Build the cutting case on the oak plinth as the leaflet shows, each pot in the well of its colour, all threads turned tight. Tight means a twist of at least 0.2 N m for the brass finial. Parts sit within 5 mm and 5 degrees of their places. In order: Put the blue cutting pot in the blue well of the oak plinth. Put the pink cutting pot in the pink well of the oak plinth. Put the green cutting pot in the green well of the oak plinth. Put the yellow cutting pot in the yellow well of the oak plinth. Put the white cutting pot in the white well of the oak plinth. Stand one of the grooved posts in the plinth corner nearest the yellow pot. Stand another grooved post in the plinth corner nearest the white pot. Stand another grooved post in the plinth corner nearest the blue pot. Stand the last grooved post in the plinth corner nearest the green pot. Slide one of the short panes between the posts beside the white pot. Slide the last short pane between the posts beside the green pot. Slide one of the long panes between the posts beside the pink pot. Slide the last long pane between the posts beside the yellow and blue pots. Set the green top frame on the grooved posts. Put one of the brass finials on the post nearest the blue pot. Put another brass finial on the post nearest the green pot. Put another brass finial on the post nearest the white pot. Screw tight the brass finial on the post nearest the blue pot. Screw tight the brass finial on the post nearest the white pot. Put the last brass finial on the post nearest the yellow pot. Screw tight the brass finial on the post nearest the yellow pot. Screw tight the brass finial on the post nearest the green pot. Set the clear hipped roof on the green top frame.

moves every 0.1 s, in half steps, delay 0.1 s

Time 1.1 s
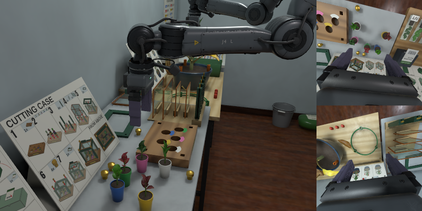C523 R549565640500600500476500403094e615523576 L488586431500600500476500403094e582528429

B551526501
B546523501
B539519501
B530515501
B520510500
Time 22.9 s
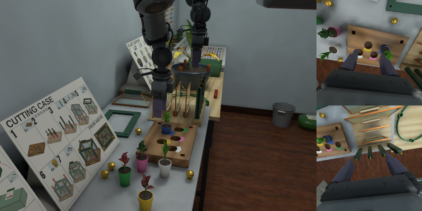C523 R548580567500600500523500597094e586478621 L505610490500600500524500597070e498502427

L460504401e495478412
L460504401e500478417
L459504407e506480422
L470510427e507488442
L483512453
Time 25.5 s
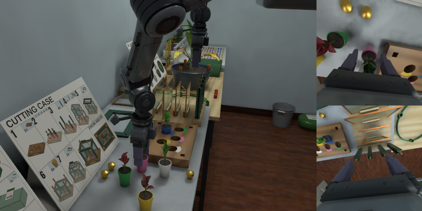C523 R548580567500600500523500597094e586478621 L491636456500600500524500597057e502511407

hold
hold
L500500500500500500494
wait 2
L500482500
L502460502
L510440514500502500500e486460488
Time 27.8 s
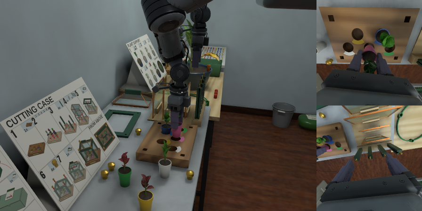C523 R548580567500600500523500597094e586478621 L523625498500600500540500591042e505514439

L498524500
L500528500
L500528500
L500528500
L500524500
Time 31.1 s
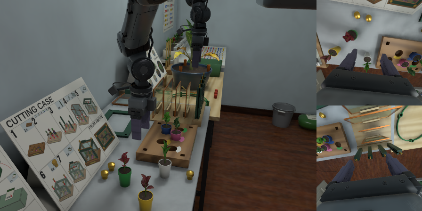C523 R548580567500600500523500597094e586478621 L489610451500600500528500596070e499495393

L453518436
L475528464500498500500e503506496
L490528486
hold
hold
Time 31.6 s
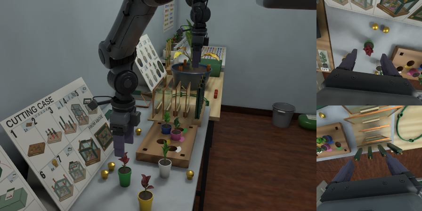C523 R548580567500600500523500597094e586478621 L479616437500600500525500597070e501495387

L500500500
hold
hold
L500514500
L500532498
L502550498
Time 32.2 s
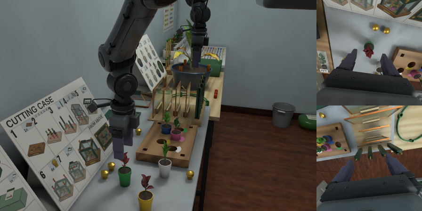C523 R548580567500600500523500597094e586478621 L478618437500600500525500597070e501496388

L500562500
L500562500
L500552500
L500538500
L500526500
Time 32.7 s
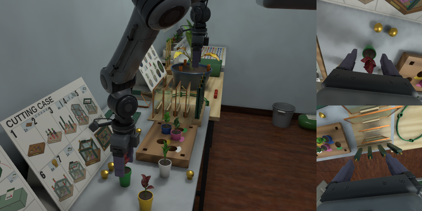C523 R548580567500600500523500597094e586478621 L479634437500600500525500597070e502506394

L500512500
L500504500
hold
L500500500500500500468
hold
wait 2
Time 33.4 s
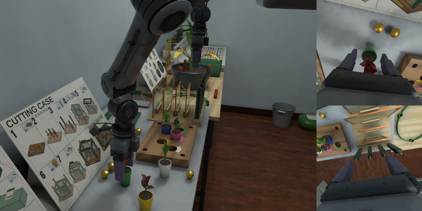C523 R548580567500600500523500597094e586478621 L478636437500600500524500597069e503509396

hold
hold
hold
L500500500500500500493
L500500500500500500504
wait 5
L500480500
L500454500
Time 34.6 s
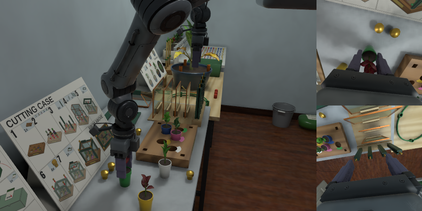C523 R548580567500600500523500597094e586478621 L479634437500600500525500597043e503507395

L498426500
L500404500e489436464
L498394500
L501394504
L515408522498494498500
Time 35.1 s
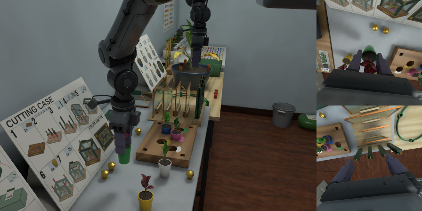C523 R548580567500600500523500597094e586478621 L478612437499600500524500597043e501494387

L527426547498490498500
L542458571500488500500
L552488587500484500500
L557500593500482498500e480518570
L557500593500484500500e481516576
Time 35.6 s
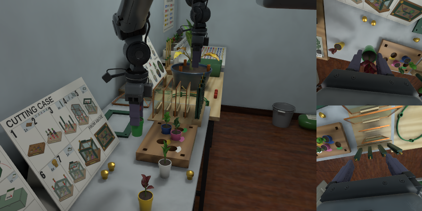C523 R548580567500600500523500597094e586478621 L489599454500600500513500599043e499489390

L555500591500484500500
L557500591500484500500
L555500591500484500500
L555500593500482500500
L557500591500482500500
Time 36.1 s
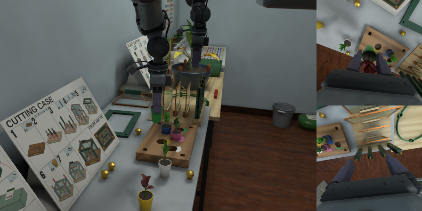C523 R548580567500600500523500597094e586478621 L504599479500600500497500600043e495496412

L555500591500484500500
L555500591500484500500e516518593
L555500591500482500500e522510596
L555502591500482500500e525498601
L552510587502484500500e532500596
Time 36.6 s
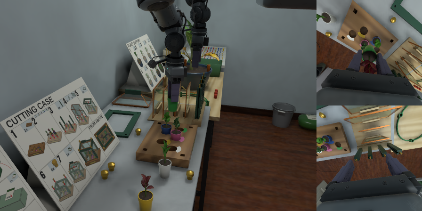C523 R548580567500600500523500597094e586478621 L520599505500600499480501598043e499501438

L539538564502490500500
L525570536500494500500
L510588514e538558520
L501590504
L498574500
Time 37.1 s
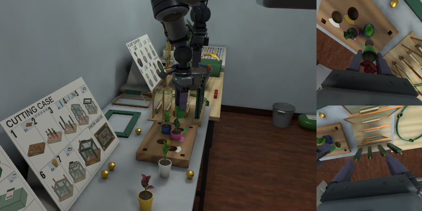C523 R548580567500600500523500597094e586478621 L528615517500600499472501596043e509509455

L498552498
L498526498
L500508498
hold
hold
L498510500
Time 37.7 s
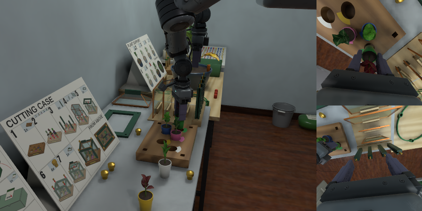C523 R548580567500600500523500597094e586478621 L528625517500600500473500596043e514516456

L498522502
L502528500
L502528500
L500528500
L500524500
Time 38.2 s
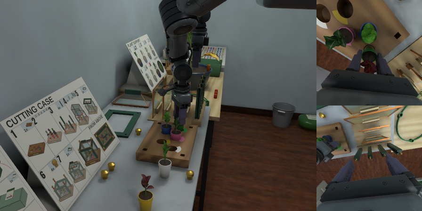C523 R548580567500600500523500597094e586478621 L528630517500600500473500596043e517519458

L500514500
hold
hold
L500500500500498500515
hold
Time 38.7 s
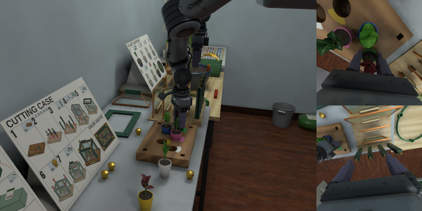C523 R548580567500600500523500597094e586478621 L528634517500600500473500596043e519520458

hold
hold
hold
hold
hold
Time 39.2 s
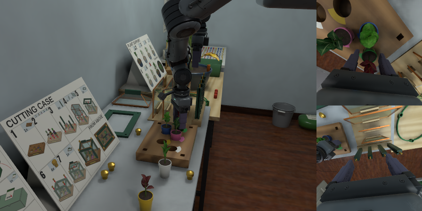C523 R548580567500600500523500597094e586478621 L528634517500600500472500596058e519520458

hold
L500490500
L500472500
L498444500
L498416500
L496408489
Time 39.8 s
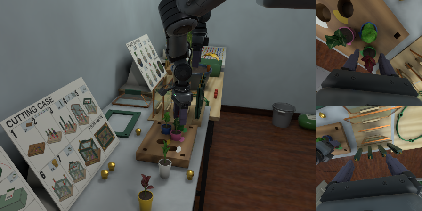C523 R548580567500600500523500597094e586478621 L528627517500600500472500596058e515517456

L490420470e454454467
L484446443498500500512
L476478416
L472498401
L471502397
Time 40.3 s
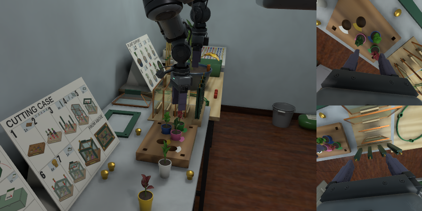C523 R548580567500600500523500597094e586478621 L524609506500600500472500596059e503508443

L471502399
L471502399
L471502397e488476401
L473502399
L470502401
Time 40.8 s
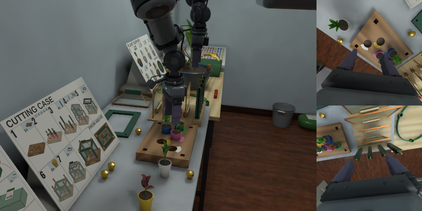C523 R548580567500600500523500597094e586478621 L516610477500600500472500596070e498503416

L471502399
L471502399
L471502399e520472408
L472502401e525470413
L470500401e533474414
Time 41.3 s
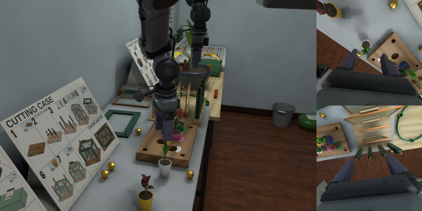C523 R548580567500600500523500597094e586478621 L508610449500600499472501596070e501497389

L473502399e536474418
L471502399e539474425
L471502399
L472506401e553492431
L478514420
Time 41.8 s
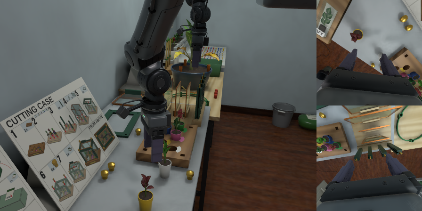C523 R548580567500600500523500597094e586478621 L500610420500600499472501596070e511490367

L487526452
L491526480
hold
L500502498
hold
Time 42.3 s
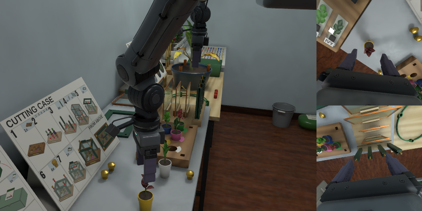C523 R548580567500600500523500597094e586478621 L496615408500600500472501596070e517491361

hold
hold
L500516498502500500500
L498532498
L500550500
L500564502
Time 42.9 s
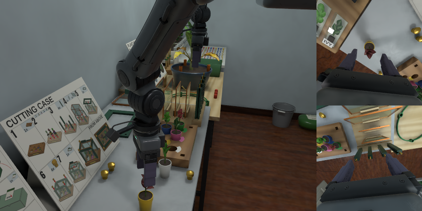C523 R548580567500600500523500597094e586478621 L496619408500600500472500596070e517493362

L502564500
L500554498
L498540498
L500526500
L500514502
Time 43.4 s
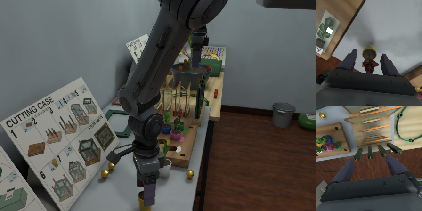C523 R548580567500600500523500597094e586478621 L496634408500600500472500596070e515503369

hold
hold
L500498498500500500468
hold
L500500500
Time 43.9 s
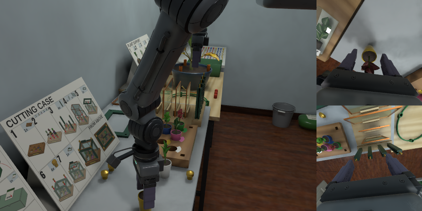C523 R548580567500600500523500597094e586478621 L496636408500600500472500596070e515504370

hold
hold
hold
hold
L500500500500500500494
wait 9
L500482500e497484495
L500458500
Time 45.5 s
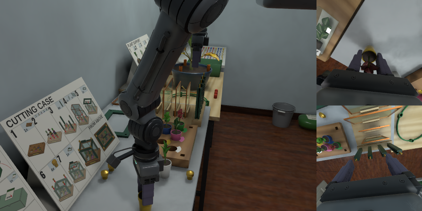C523 R548580567500600500523500597094e586478621 L496636408500600500472500596042e515504370

L498430498
L500410500
L500400500
L500398502
L502402514
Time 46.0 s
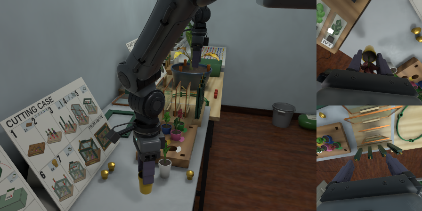C523 R548580567500600500523500597094e586478621 L496616408500600500472500596042e518492361

L505414533e497460493
L509444564
L511476589
L515494601
L517498604
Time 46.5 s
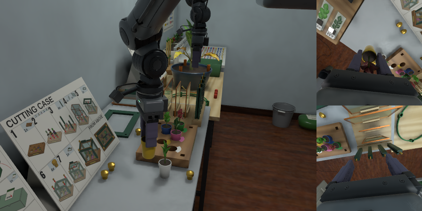C523 R548580567500600500523500597094e586478621 L498597421500600500472500596042e514485362

L517500602
L517500602e452520590
L515500603e456516595
L513500601e464516596
L516500599
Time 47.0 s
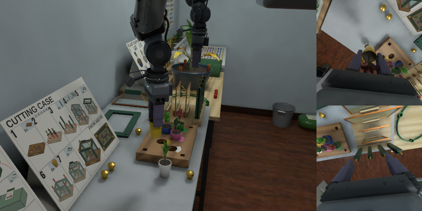C523 R548580567500600500523500597094e586478621 L502597449500600500472500596042e501490386

L517500602
L517500602
L515500601
L514508597
L513520589e505518592
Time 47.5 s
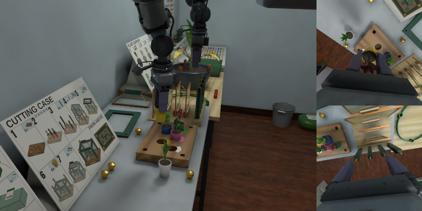C523 R548580567500600500523500597094e586478621 L507597478500600500472500596042e495496413

L510548558e512530567
L504578525e519544537
L501590504
L500588500
L498570500
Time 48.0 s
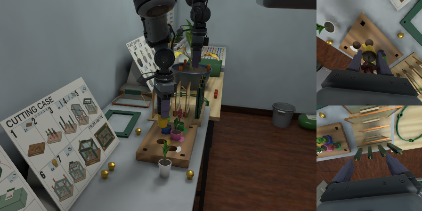C523 R548580567500600500523500597094e586478621 L509613491500600500472500596042e499506429

L498548498
L498524498
L500508498
hold
hold
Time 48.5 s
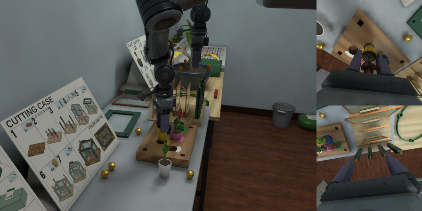C523 R548580567500600500523500597094e586478621 L509625491500600500472500596042e502512431

L500510500
L500522500
L500528500
L498528500
L500528500
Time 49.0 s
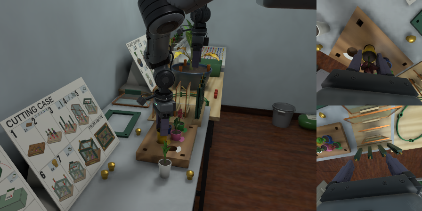C523 R548580567500600500523500597094e586478621 L509629491500600500472500596042e504514432

L500524500
L500512500
hold
L500500500
hold
L500500500500500500516
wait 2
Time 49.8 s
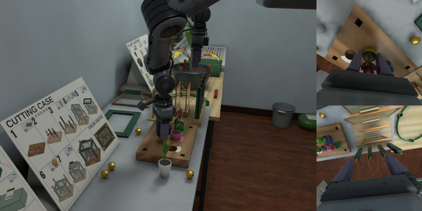C523 R548580567500600500523500597094e586478621 L509633491500600500472500596042e506517433

hold
hold
hold
L500498500
L500482500
L500460500
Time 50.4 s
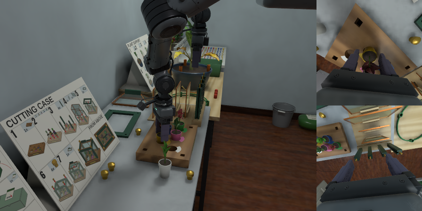C523 R548580567500600500523500597094e586478621 L509633491500600500472500596058e506517433

L498432498e474460486
L498412498500502500500
L500412484498506500500
L504426462498512500512
L504460434500524498500
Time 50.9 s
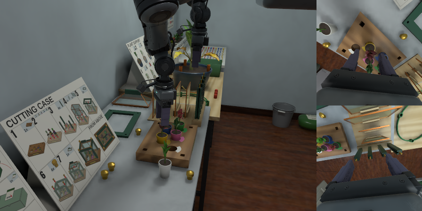C523 R548580567500600500523500597094e586478621 L509615490499600500474500597058e499506427

L504490408500534498500
L505504396498536500500
L505504396500536500500e500472417
L505504400500536498500
L504504404500534498500
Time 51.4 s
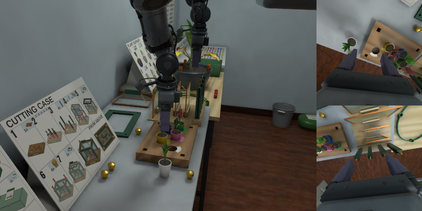C523 R548580567500600500523500597094e586478621 L510610466500600500504500600070e497498406

L503510428500526500500
L503514454500516500500
L501510480
hold
hold
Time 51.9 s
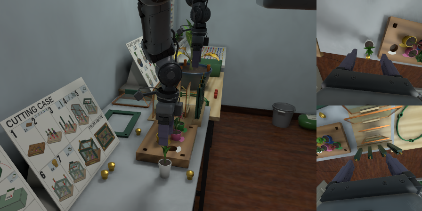C523 R548580567500600500523500597094e586478621 L511612448500600500524500597070e499495391

hold
hold
L500518500
L502538502e507530505
L502556500e516548504
L500568500e517552511
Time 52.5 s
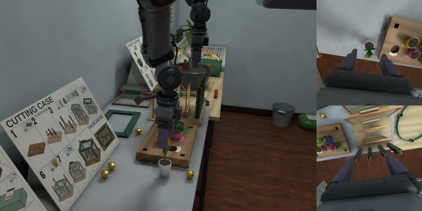C523 R548580567500600500523500597094e586478621 L511616449500600500524500597070e500498392

L500568500
L500562500
L500546498
L500528500
L500512500
